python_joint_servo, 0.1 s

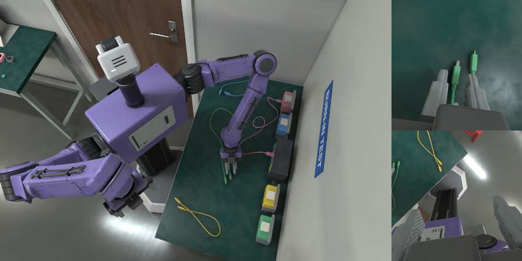R joints 163 35 61 84 29 -153 110, 376 -195 630, 0 0 -100, 0 -100 0, 94. L joints 108 63 23 132 3 33 -114, 377 202 47, 42 -34 -84, -62 -78 0, 25. Torso joints 824. Base. Camera 625 -149 1381, -35 25 -90, 65 76 -5
right.servo_j([2.840, 0.615, 1.064, 1.462, 0.505, -2.672, 1.917])
right.gripper.move(0.094)
left.servo_j([1.886, 1.104, 0.393, 2.306, 0.060, 0.582, -1.994])
left.gripper.move(0.025)
torso.move(0.824)
base.move(0.000, 0.000, 0.000)

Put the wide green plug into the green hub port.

right.servo_j([2.842, 0.615, 1.064, 1.464, 0.506, -2.672, 1.918])
left.servo_j([1.749, 1.061, 0.483, 2.237, -0.012, 0.584, -1.925])
